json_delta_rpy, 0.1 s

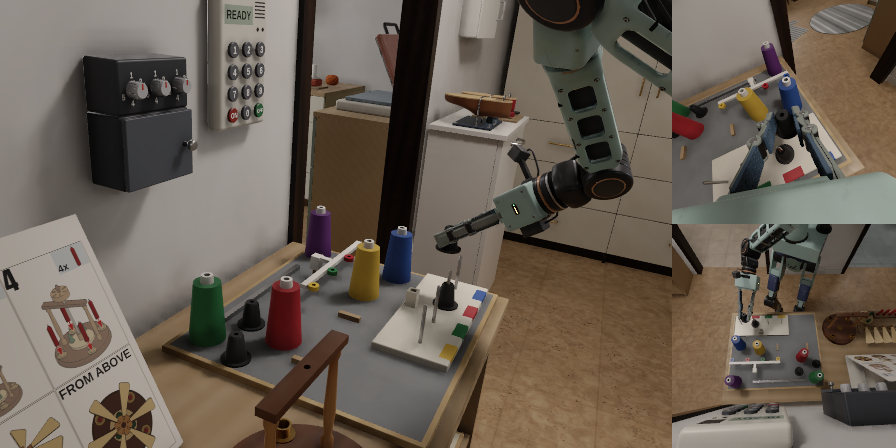R 548 -61 150, 78 14 -61, 17 -98 0, 28. Base. Camera 4 717 499, 69 -63 -35, -65 -76 8

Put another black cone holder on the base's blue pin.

{"arm": {"position": {"x": 0.3, "y": -14.3, "z": -2.2}, "rotation": {"roll": -0.1, "pitch": 0.0, "yaw": -0.3}, "grip": 0.13}}
